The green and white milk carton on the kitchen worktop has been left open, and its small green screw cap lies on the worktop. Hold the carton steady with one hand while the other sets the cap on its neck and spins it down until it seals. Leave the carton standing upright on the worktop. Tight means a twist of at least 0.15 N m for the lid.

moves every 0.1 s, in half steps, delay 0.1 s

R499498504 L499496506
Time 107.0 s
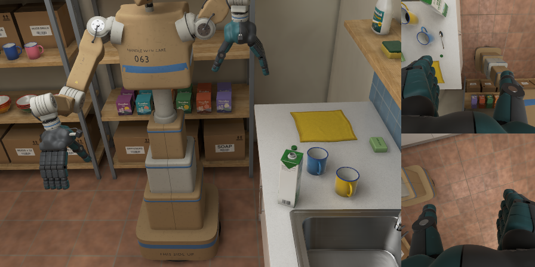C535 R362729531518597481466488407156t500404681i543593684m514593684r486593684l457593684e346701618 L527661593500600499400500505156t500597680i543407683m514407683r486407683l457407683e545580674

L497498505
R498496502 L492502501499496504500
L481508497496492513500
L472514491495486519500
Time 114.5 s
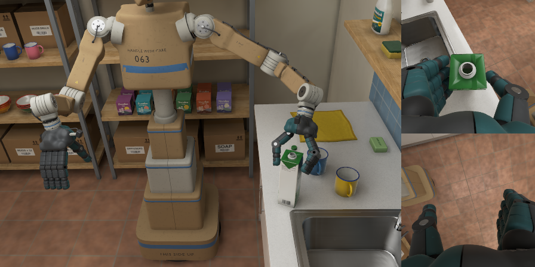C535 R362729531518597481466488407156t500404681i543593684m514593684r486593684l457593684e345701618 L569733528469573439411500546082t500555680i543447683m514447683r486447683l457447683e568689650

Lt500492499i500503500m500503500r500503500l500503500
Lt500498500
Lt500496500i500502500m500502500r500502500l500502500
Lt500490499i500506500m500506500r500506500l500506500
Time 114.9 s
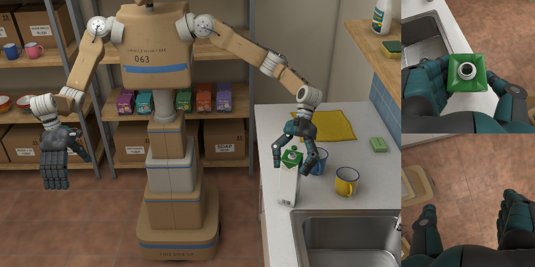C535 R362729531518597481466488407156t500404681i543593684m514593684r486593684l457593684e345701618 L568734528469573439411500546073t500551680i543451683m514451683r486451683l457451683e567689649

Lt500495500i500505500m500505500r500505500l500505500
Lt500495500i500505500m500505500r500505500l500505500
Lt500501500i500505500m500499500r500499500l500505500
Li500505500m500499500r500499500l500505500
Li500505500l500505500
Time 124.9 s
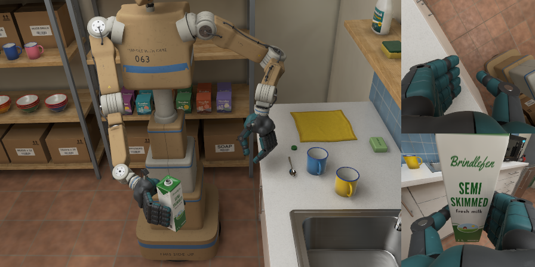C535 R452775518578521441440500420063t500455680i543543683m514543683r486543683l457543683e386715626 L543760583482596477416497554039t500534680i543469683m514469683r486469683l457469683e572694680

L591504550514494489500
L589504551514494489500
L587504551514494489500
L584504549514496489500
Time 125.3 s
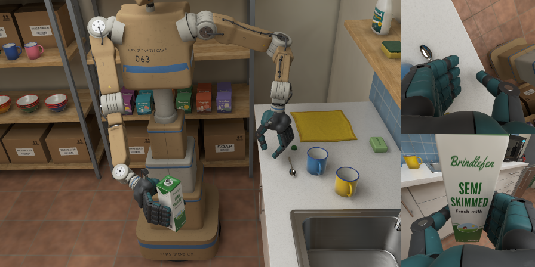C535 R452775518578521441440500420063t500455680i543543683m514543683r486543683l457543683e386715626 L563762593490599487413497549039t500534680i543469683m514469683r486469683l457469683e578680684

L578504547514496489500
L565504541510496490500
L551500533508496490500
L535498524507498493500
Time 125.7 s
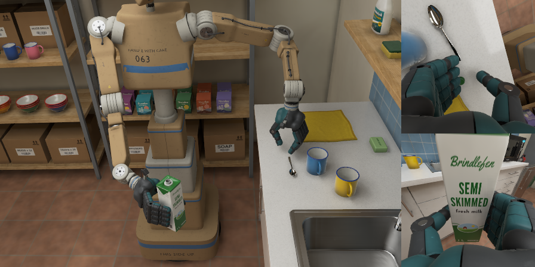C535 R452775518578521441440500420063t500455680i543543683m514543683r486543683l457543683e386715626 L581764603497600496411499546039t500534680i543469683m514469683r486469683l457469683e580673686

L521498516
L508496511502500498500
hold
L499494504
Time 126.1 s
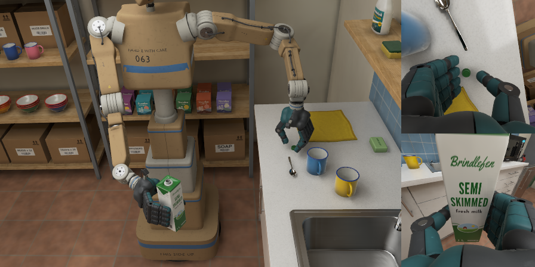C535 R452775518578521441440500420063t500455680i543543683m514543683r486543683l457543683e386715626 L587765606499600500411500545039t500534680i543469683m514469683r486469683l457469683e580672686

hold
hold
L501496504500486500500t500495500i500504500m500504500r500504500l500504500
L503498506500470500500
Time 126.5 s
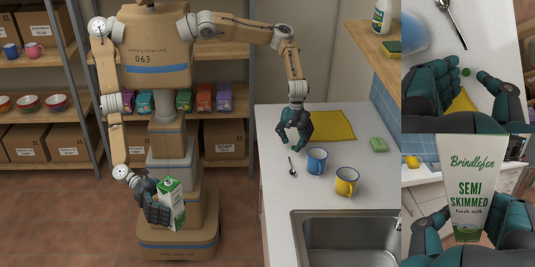C535 R452775518578521441440500420063t500455680i543543683m514543683r486543683l457543683e386715626 L587765606500600500411500545039t500534680i543469683m514469683r486469683l457469683e580672686

L506500509500450498500
L508506513500436498500t500498499i500499500m500499500r500499500l500499500
L506514511500450500500t500495499i500501500m500501500r500501500l500501500
L501520508498472500500t500499500i500499500m500499500r500499500l500499500
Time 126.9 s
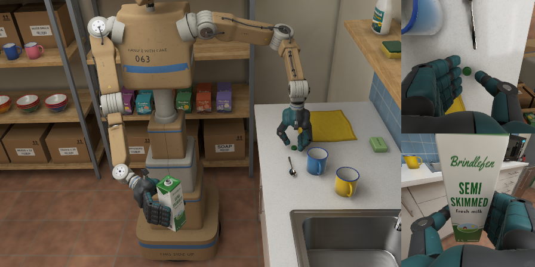C535 R452775518578521441440500420063t500455680i543543683m514543683r486543683l457543683e386715626 L588766607501600500401500511032t500530680i543472683m514472683r486472683l457472683e580673687

L499516504498488500500t500496499i500501500m500501500r500501500l500501500
L499510504500496498500t500492498i500503500m500503500r500503500l500503500
L492502503t500490497i500505499m500505499r500505499l500505499
L486496503t500503501i500501500m500501500r500501500l500501500
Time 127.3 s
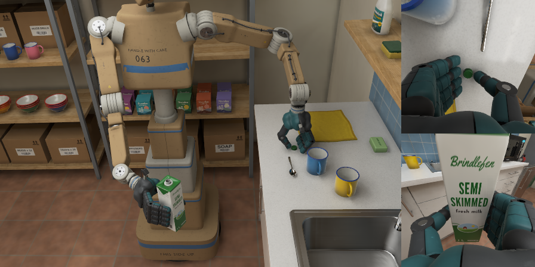C535 R452775518578521441439500420063t500455680i543543683m514543683r486543683l457543683e386715626 L589770608500600500400500497027t500526679i543473683m514473683r486473683l457473683e578678687

L478494504i500500501m500500501r500500501l500500501
L470496504i500499501m500499501r500499501l500499501
L462496501
L453494501
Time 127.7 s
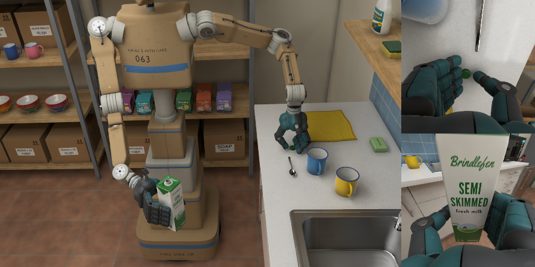C535 R452775518578521441440500420063t500455680i543543683m514543683r486543683l457543683e386715626 L585771608501600500400501498027t500527680i543474683m514474683r486474683l457474683e578679688

L443494502
L435496502
L427496501
L425496502
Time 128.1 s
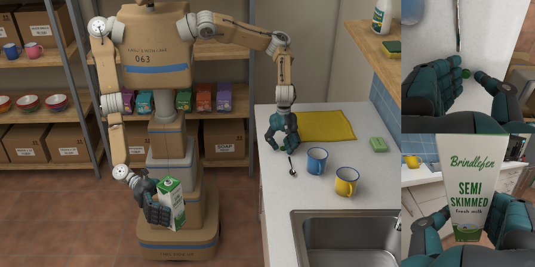C535 R452775518578521441439500420063t500455680i543543683m514543683r486543683l457543683e386715626 L573771607501600500400501498028t500529680i543474684m514474684r486474684l457474684e576683689

L431496501500500502500
L441496501
L451496501
L460496501
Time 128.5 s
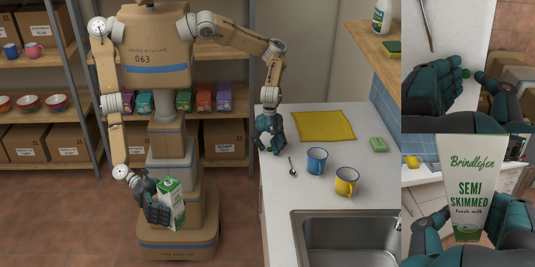C535 R452775518578521441440500420063t500455680i543543683m514543683r486543683l457543683e386715626 L558771607501600500400501498029t500529680i543474684m514474684r486474684l457474684e572692689

L472496503
L482496503500500500500
L488500502499500496500
L491502504501500492500
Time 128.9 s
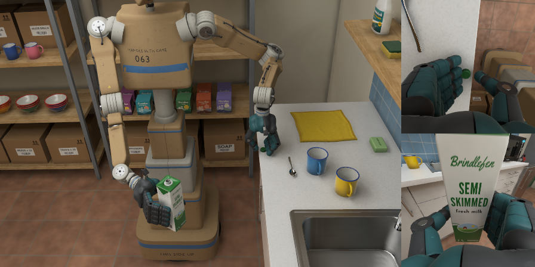C535 R452775518578521441440500420063t500455680i543543683m514543683r486543683l457543683e386715626 L552771607501600500400501498029t500529680i543474684m514474684r486474684l457474684e570697688

L492502503500500490500
L492502501500500490500t500498500i500503500m500503500r500503500l500503500
Lt500495500i500505500m500505500r500505500l500505500
L496500503i500505500m500505500r500505500l500505500
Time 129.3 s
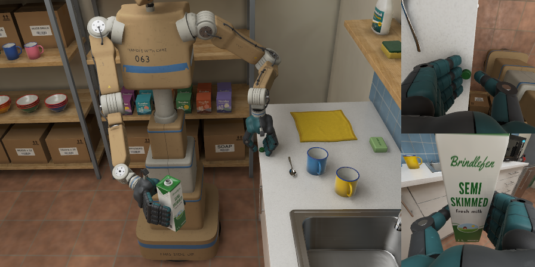C535 R452775519578521441439500420063t500455680i543543683m514543683r486543683l457543683e386715626 L550772607508600501400508498028t500529680i543475684m514475684r486475684l457475684e565704688

Lt500495500i500505500m500505500r500505500l500505500
Lt500496500i500505500m500505500r500505500l500505500
Lt500501500i500505500m500505500r500505500l500505500
Lt500501500i500506500m500500499r500500499l500506500
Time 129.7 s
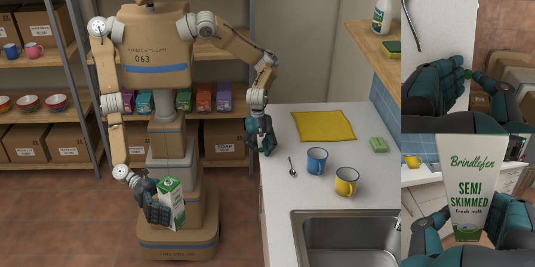C535 R452775519578521441440500420063t500455680i543543683m514543683r486543683l457543683e386715626 L550771607509600501400509498019t500524680i543479684m514479684r486479684l457479684e565705687

Li500506500l500506500
Li500506500l500506500
hold
hold
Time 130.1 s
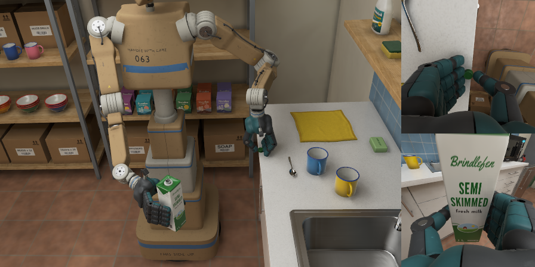C535 R452775519578521441440500420063t500455680i543543683m514543683r486543683l457543683e386715626 L550771607509600501400509498019t500526681i543481684m514481684r486481684l457481684e565705687

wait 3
Lt500495499i500503499m500503499r500503499l500503499
Lt500491497i500505498m500505498r500505498l500505498
Lt500488496i500506498m500506498r500506498l500506498
hold
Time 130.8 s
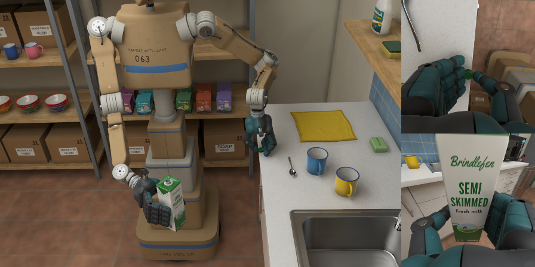C535 R452775519578521441440500420063t500455680i543543683m514543683r486543683l457543683e386715626 L550771607509600501400509498017t500525680i543482683m514482683r486482683l457482683e565705687

hold
L497496505
L499492504
L505484503
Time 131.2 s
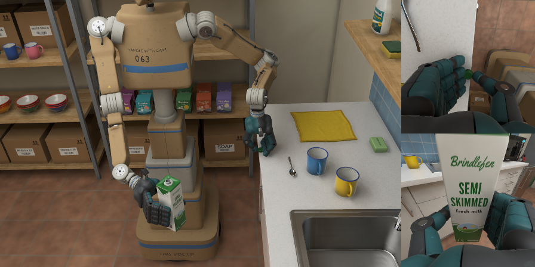C535 R452775518578521441439500420063t500455680i543543683m514543683r486543683l457543683e386715626 L550771607508600501400508498016t500524680i543482683m514482683r486482683l457482683e565705687

L509478502
L517472503
R497490507 L520468500
L501474486498500502500
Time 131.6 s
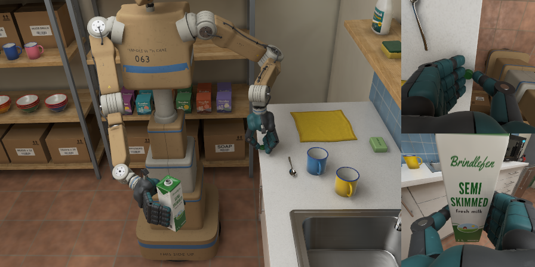C535 R452775518578521441440500420063t500455680i543543683m514543683r486543683l457543683e386715626 L553767607508600500400508498016t500524680i543482683m514482683r486482683l457482683e569699687

L475480466495500505500
L451478444493498507500
L436474428493498507500
L429472424493498507500
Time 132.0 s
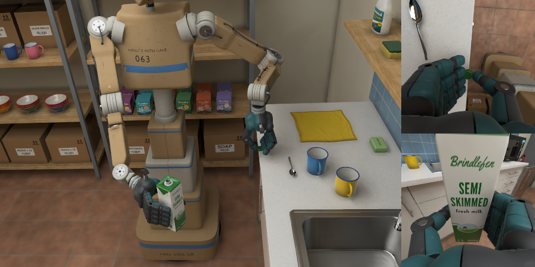C535 R452775518578521441439500420063t500455680i543543683m514543683r486543683l457543683e386714625 L547763597504600497400504497016t500524680i543482683m514482683r486482683l457482683e568700681

L429470422494498509500
L431470423494496509500
L431470423492496510500
L431470423491498508500
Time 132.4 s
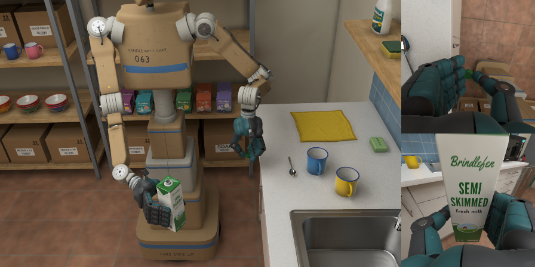C535 R452775518578521441439500420063t500455680i543543683m514543683r486543683l457543683e386715626 L531757579497600493400496494016t500524680i543482683m514482683r486482683l457482683e555713664

L431468423493498507500
L429466424493498507500
L431466425493498507500
L431466425495498507500
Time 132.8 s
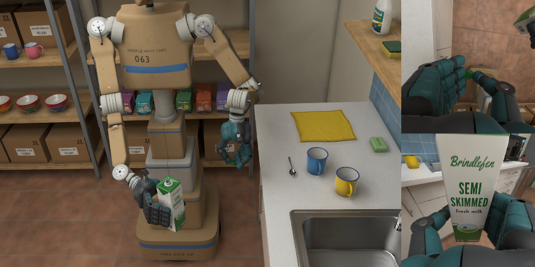C535 R452775518578521441439500420063t500455680i543543683m514543683r486543683l457543683e386715626 L516751561491599488401490493016t500524680i543482683m514482683r486482683l457482683e541718646

L429462426495496505500
L428460428495496505500
L426460430
L426458432498498502500
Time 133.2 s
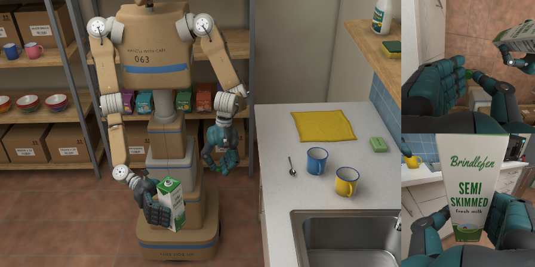C535 R452775518578521441439500420063t500455680i543543683m514543683r486543683l457543683e386715626 L500744544486598486402485491016t500524680i543482683m514482683r486482683l457482683e526716629

L425456435498496502500
L421456437500496500500
L418456442502498498500
L416456451503498495500
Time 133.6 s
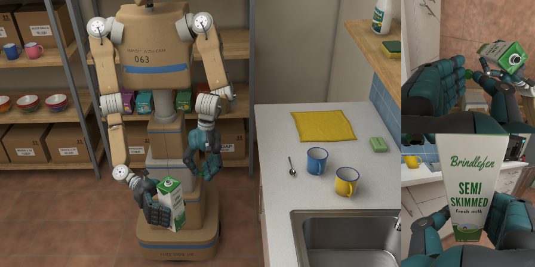C535 R452775518578521441439500420063t500455680i543543683m514543683r486543683l457543683e386715626 L483735529486598487402484489016t500524680i543482683m514482683r486482683l457482683e510708613

L415460461506496491500
L420470474508496488500
L428480487508496488500
L441492499508496490500
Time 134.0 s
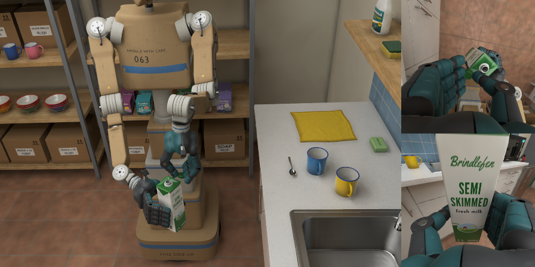C535 R452775518578521441439500420063t500455680i543543683m514543683r486543683l457543683e387715626 L465728521493600494401492486016t500524680i543482683m514482683r486482683l457482683e492694602

L452498505506498491500
L469500508505500493500
L479500508503500495500
hold
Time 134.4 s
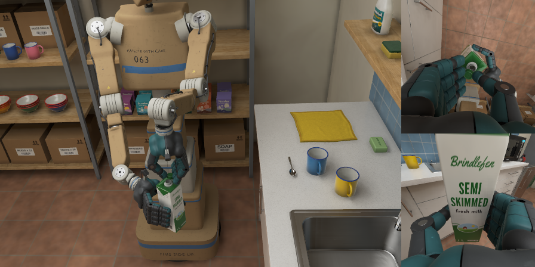C535 R452775518578520441439500420063t500455680i543543683m514543683r486543683l457543683e387715626 L456729521499600500401499484016t500524680i543482683m514482683r486482683l457482683e481687598

L497496505
hold
hold
hold
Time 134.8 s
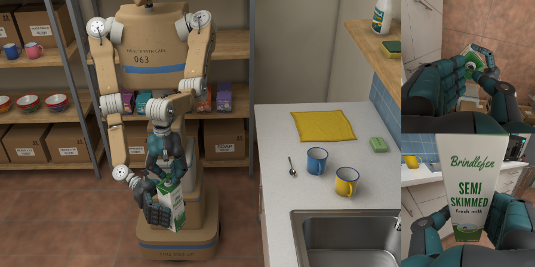C535 R452775518578520441439500420063t500455680i543543683m514543683r486543683l457543683e387715626 L456729521500600500401500484016t500524680i543482683m514482683r486482683l457482683e480686598

hold
R496484511 L494498499501500492500
L488500492503500483500
L484502491503500481500
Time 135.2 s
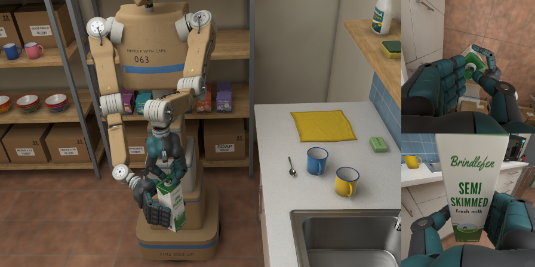C535 R452775518578521441439500420063t500455680i543543683m514543683r486543683l457543683e386715627 L455729520504600501401504484016t500524680i543482683m514482683r486482683l457482683e478685598

L487504496503500481500
L494502503502500487500
hold
hold
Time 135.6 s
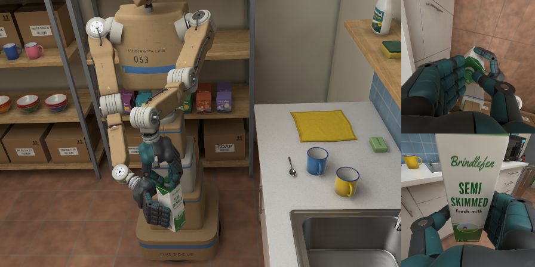C535 R452775518578520441439500420063t500455680i543543683m514543683r486543683l457543683e386716627 L453731517515599503402515484016t500524680i543482683m514482683r486482683l457482683e471673595

hold
L500496510498500500500
L500496510
hold
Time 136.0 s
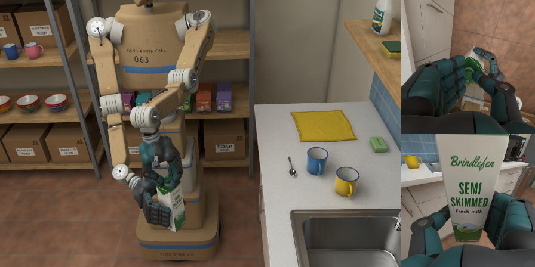C535 R452775518578520441439500420063t500455680i543543683m514543683r486543683l457543683e386716627 L453731517515599502402515484016t500524680i543482683m514482683r486482683l457482683e471674595

hold
L502496512
L503498514500502498500
L503500514
